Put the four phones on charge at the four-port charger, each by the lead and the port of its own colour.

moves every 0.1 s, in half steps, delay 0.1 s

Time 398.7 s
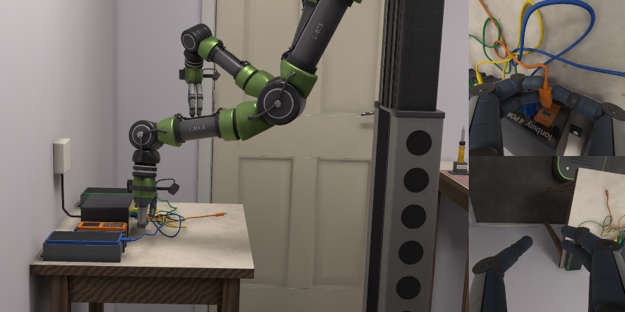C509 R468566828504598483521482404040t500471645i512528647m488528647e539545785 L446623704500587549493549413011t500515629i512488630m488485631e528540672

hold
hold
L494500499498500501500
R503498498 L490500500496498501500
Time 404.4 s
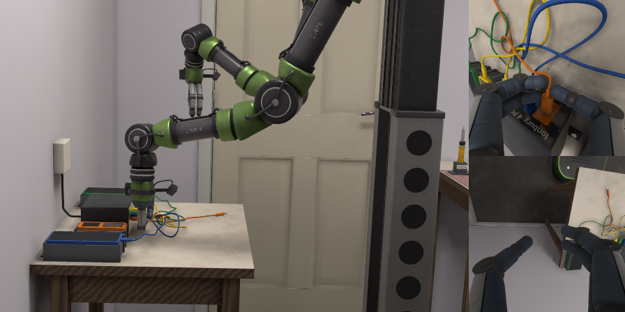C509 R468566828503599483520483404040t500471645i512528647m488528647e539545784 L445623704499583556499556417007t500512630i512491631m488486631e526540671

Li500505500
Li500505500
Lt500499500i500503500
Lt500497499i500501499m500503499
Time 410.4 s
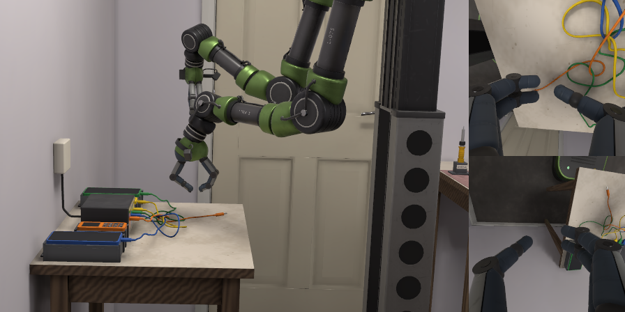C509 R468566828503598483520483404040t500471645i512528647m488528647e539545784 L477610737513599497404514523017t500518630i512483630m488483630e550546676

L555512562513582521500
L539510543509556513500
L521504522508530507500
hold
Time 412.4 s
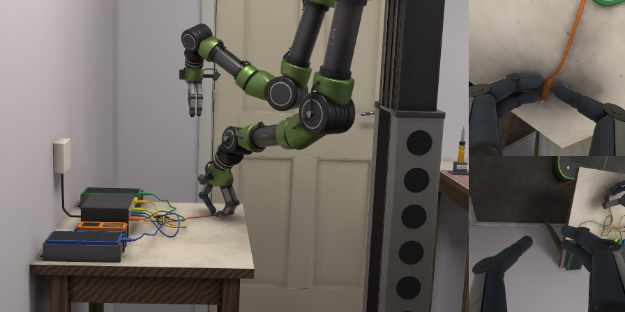C509 R468566828503599483520483404040t500471645i512528647m488528647e539545784 L490631752499600501426499567017t500518630i512483630m488483630e554547675

hold
L502502496
hold
Lt500495500i500505500m500505500
hold
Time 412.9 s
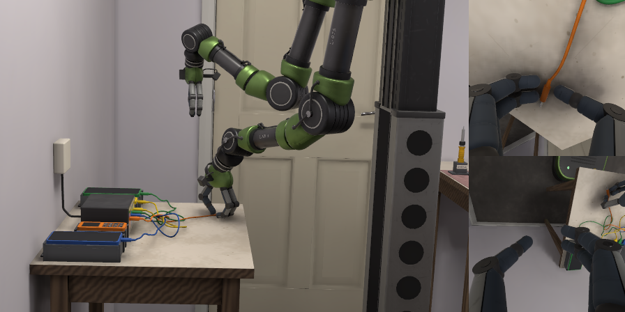C509 R468566828503599483520483404040t500471645i512528647m488528647e539545784 L490631752499600501426498567017t500517629i512483631m488483630e554547676

Li500505500m500505500
Lt500496500i500505500m500505500
Lt500496501i500505500m500505500
Lt500496501i500505500m500505500
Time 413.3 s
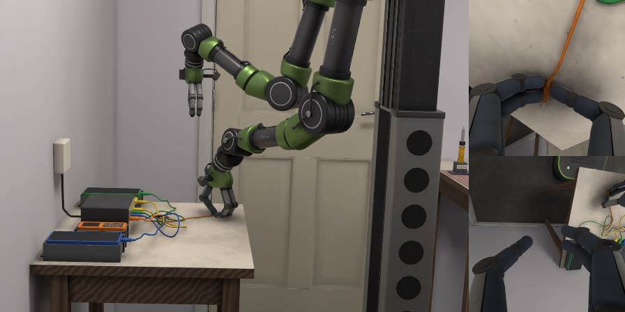C509 R468566828503598483520483404040t500471645i512528647m488528647e539545784 L490631752499600501426498567005t500512629i512490631m488489631e554547676

Lt500502501i500505500m500499500
Lt500498499i500502499m500502499
Lt500496498i500503498m500504498
hold
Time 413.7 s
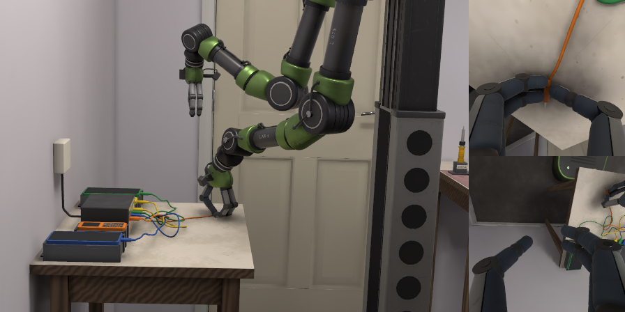C509 R468566828503599483520483404040t500471645i512528647m488528647e539545784 L490631752499600501426498567003t500511629i512493631m488490631e554547676

L503500498
L503494498
L503488498
L503480498
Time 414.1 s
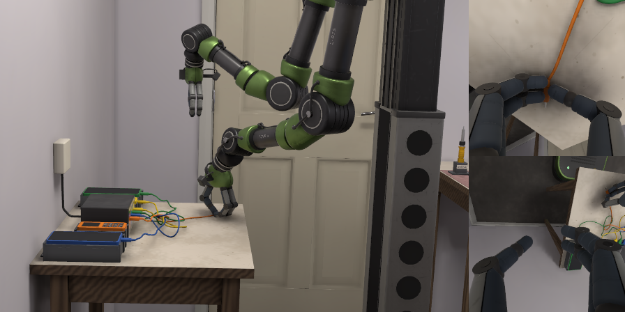C509 R468566828503598483520483404040t500471645i512528647m488528647e539545784 L490631752499600501426499567001t500510629i512492631m488491631e554547675

L503474498
L502468499
L502472499
L502480499
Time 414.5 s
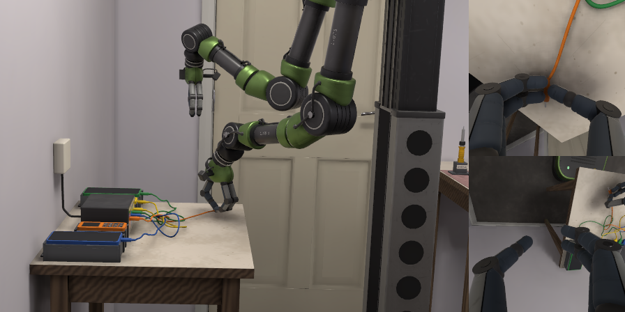C509 R468566828503598483520483404040t500471645i512528647m488528647e539545784 L490627752499600501426499567001t500510629i512492631m488491631e555547674

hold
hold
hold
L507500500501494504500
L516500501500486507500
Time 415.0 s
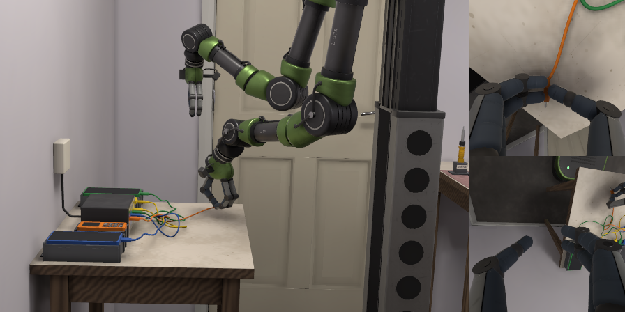C509 R468566828503598483520483404040t500471645i512528647m488528647e539545784 L490625752499600501426499567001t500510629i512492631m488491631e555547674

L528502502504476512500
L537502503505466516500
L542502504507460520500
L543500508507458522500
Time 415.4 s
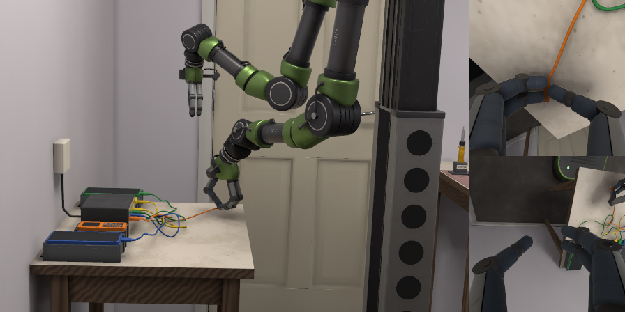C509 R468566828503598483520483404040t500471645i512528647m488528647e539545784 L494626752493600502419494558001t500510629i512492631m488491631e558547672

L545502507508458524500
L543502508508458524500
L543502508509458523500
L543502508508458521500
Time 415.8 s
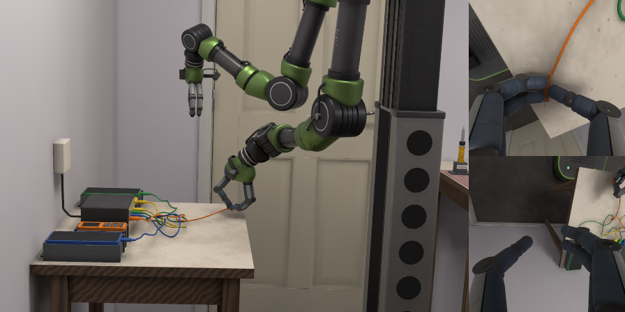C509 R468566828503599483520483404040t500471645i512528647m488528647e539545784 L501626754479598502409480536001t500510629i512492631m488491631e560548671

L543502508508458521500
L542502507508460521500
L534506502506466518500
L525512497505474514500
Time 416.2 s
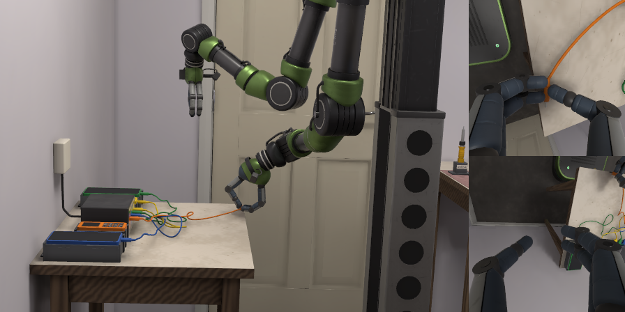C509 R468566828503599483520483404040t500471645i512528647m488528647e539545784 L507627755467594500406467512001t500510629i512492631m488491631e561547675

L511516492503484508500
L501518487
L498516487
L497512490
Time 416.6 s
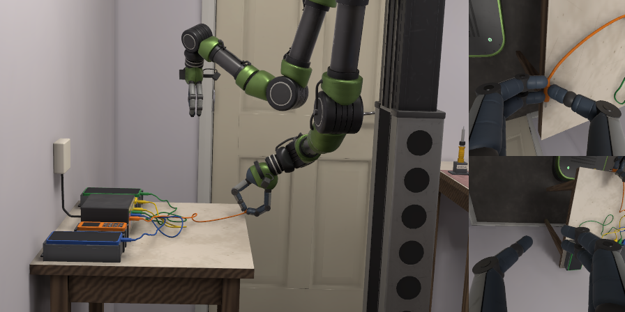C509 R468566828503598483520483404040t500471645i512528647m488528647e539545784 L510629755461592498408461500001t500510629i512492631m488491631e561547679

hold
L500502497
hold
hold
L502502499
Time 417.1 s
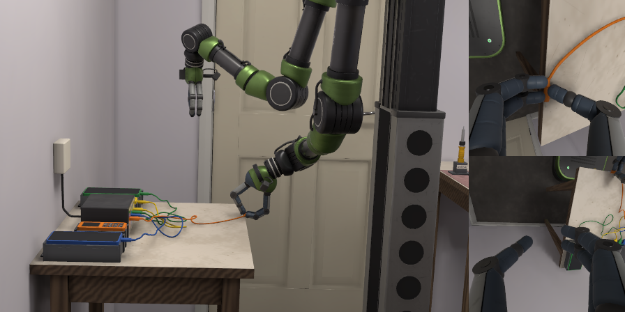C509 R468566828503598483520483404040t500471645i512528647m488528647e539545784 L509631753461592498408461500001t500510629i512492631m488491631e561547679

L502504496
Lt500498499i500501499m500502499
Lt500501500i500498500m500499500
Lt500503500i500496500m500497500
Lt500504500i500495500
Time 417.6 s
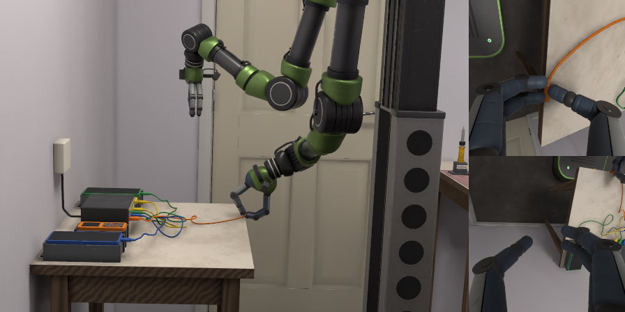C509 R468566828503599483520483404040t500471645i512528647m488528647e539545784 L509631753461592498408461500001t500510629i512492630m488491631e561546679

Li500497500m500497499
L502500499m500499500
L500502497501500502500t500501501
L499504498502500503500
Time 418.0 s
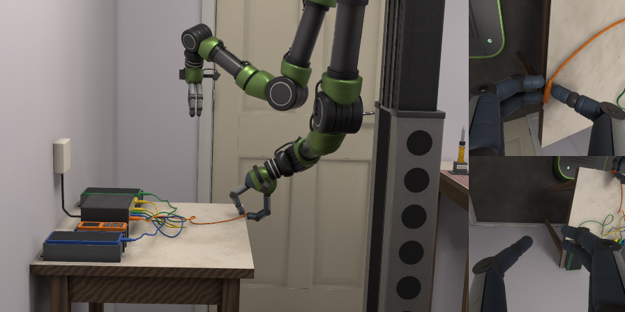C509 R468566828503598483520483404040t500471645i512528647m488528647e539545784 L509631753461592498408461500008t500514629i512488631m488488630e561547679

L498506497t500499500
L499504496502500503500
L500504497
hold
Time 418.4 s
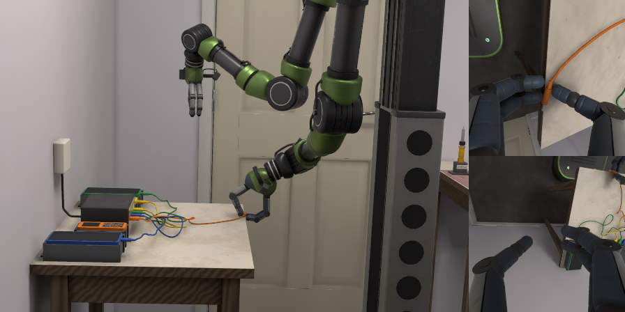C509 R468566828503599483520483404040t500471645i512528647m488528647e539545784 L509632753460591499409460500009t500514630i512488631m488488631e561546679

hold
Lt500499500
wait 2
Li500505500m500505500
Lt500500501
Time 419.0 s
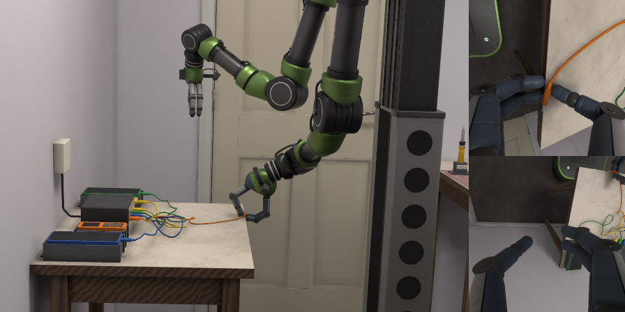C509 R468566828503599483520483404040t500471645i512528647m488528647e539545784 L509632753459591499409459499008t500514629i512488631m488488631e561546679

Lt500501500i500505500m500501500
Lt500498499i500501499m500500499
Lt500495497i500502498m500501498
Lm500502498
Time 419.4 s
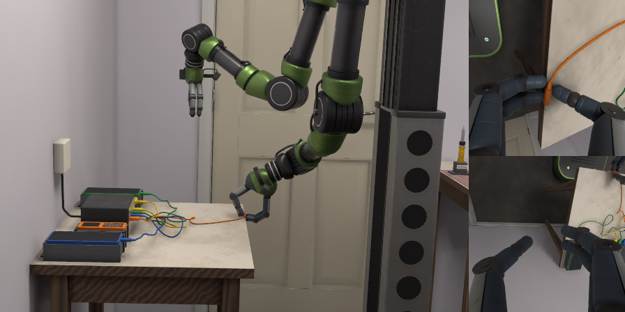C509 R468566828503598483520483404040t500471645i512528647m488528647e539545784 L509632753459591499409459499007t500514629i512491631m488490631e561546679

L500498497
L500494497t500498499
L500486497m500502499
L499478498
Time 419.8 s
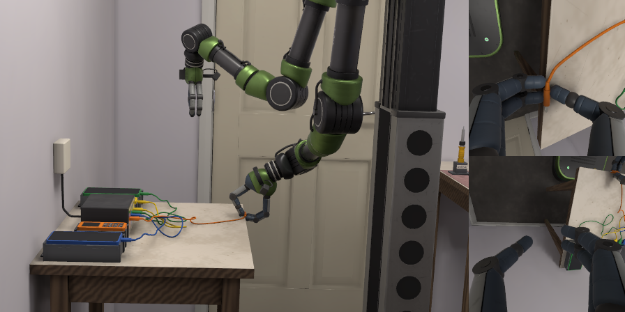C509 R468566828503598483520483404040t500471645i512528647m488528647e539545784 L509632753459591499409459499005t500512628i512490631m488490630e561547679

L494470499
L490466497
L489468498
L493478498
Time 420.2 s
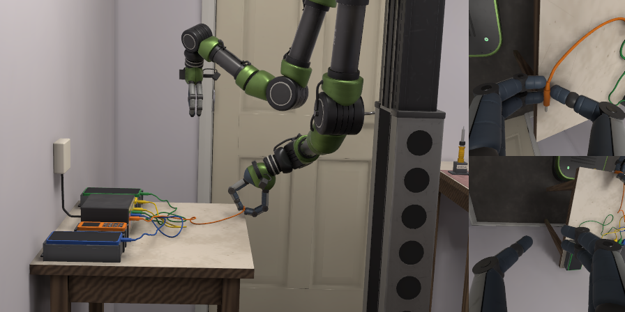C509 R468566828503598483520483404040t500471645i512528647m488528647e539545784 L507627753459591499409459499004t500512628i512491630m488490630e561547677

hold
hold
hold
L503488490t500497499m500503499
L503472478t500495498i500504498m500505498
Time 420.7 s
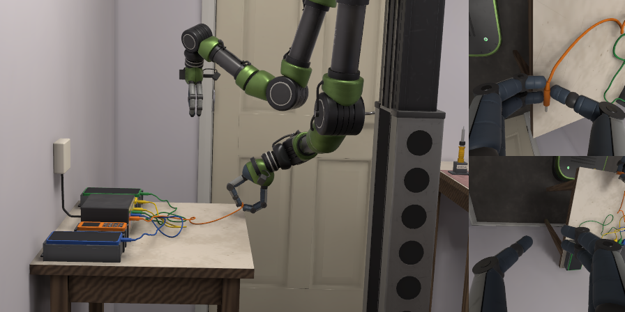C509 R468566828503598483520483404040t500471645i512528647m488528647e539545784 L507625753459591499409459499004t500512628i512491630m488490630e561547676

L501448457501494494500t500495497
L498428440502484489500t500495497i500505498
L489420424503470478500
L477424418504460472500
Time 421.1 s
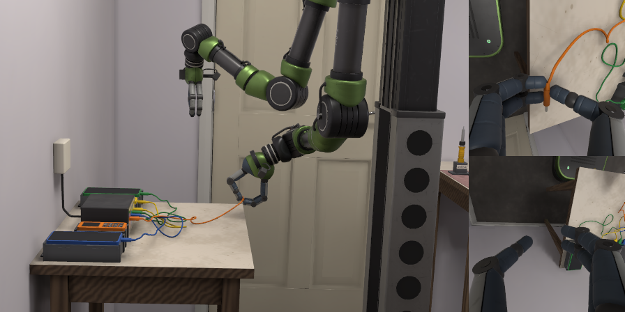C509 R468566828503598483520483404040t500471645i512528647m488528647e539545784 L507618747462592498408462496003t500511628i512491630m488491630e562548668

L456440413507452465500
L441456412508450464500
L426474413511448465500
L420484415514448468500
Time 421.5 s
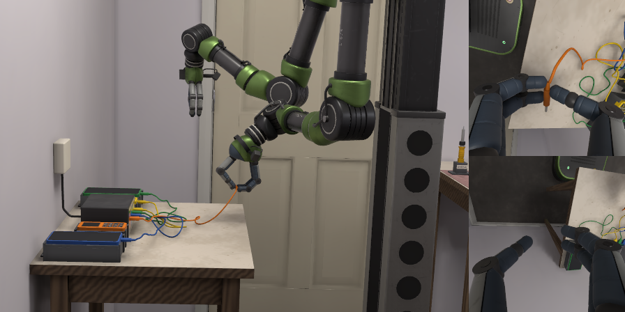C509 R468566828503598483520483404040t500471645i512528647m488528647e539545784 L501607733481598495406480471003t500511628i512492630m488491630e564548663

L415490414516448468500
L415492414519450469500
L413492415522450472500
L415494414523450473500
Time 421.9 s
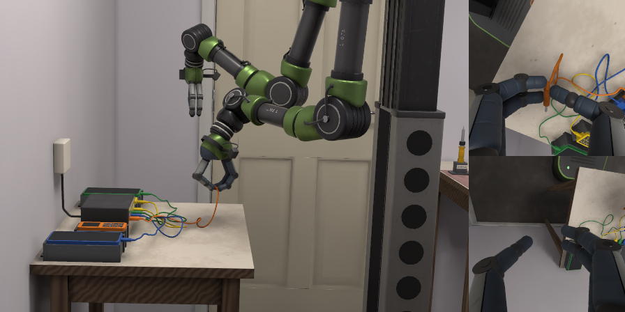C509 R468566828503598483520483404040t500471645i512528647m488528647e539545784 L487605718502600502418503443003t500511628i512492630m488491630e561548666

L414494412525448477500
L415494411528448477500
L416494413529448479500
L416494413531450482500
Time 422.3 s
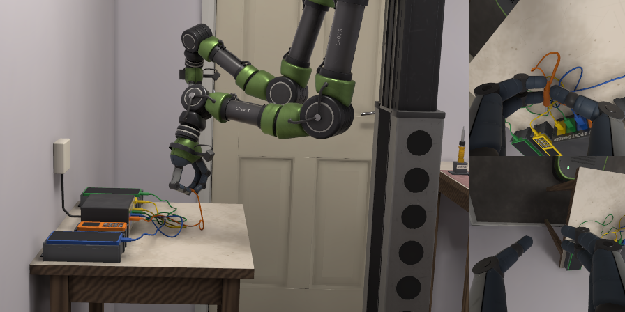C509 R468566828503598483520483404040t500471645i512528647m488528647e539545784 L472605704515597520441524423003t500511628i512492630m488491630e552547669

L416498413531450485500
L419508416533450488500
L427532424535450490500
L438556439534450492500
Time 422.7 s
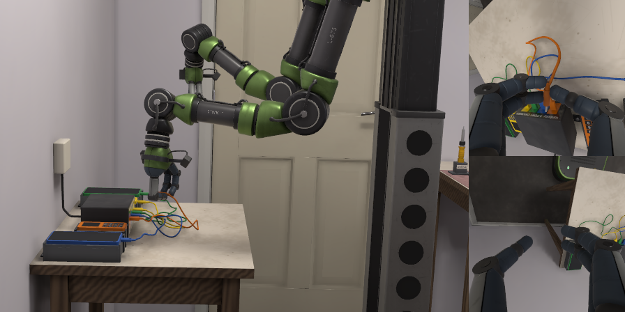C509 R468566828503598483520483404040t500471645i512528647m488528647e539545784 L458605690515589542469545416003t500511628i512492630m488491630e540545667

L455570459531456495500
L472572476525464497500
L487564489516476498500
L493552498508486501500
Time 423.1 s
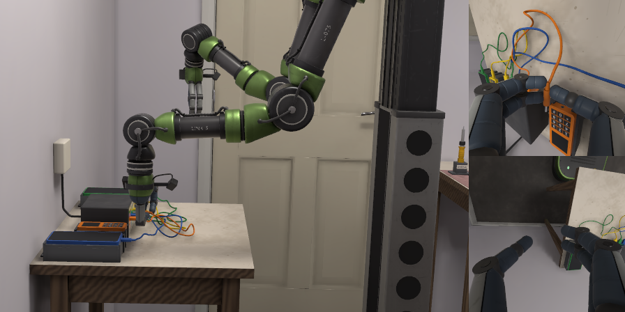C509 R468566828503599483520483404040t500471645i512528647m488528647e539545784 L448615683506579562493562422003t500511628i512492630m488491630e531542663

L497536500
L497524500
hold
hold
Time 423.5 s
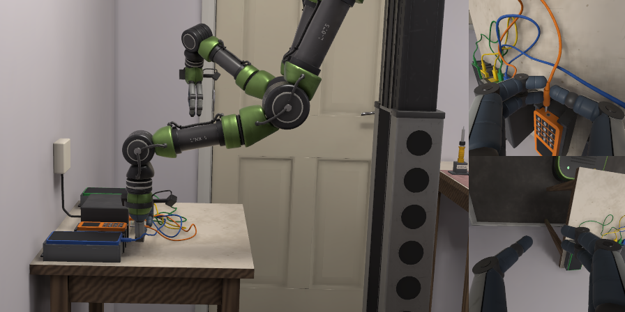C509 R468566828503599483520483404040t500471645i512528647m488528647e539545784 L447622682502576565497565424003t500511628i512492630m488491630e529541662

hold
hold
L499498498500500497500
L496498498499500496500
L493498498499500496500
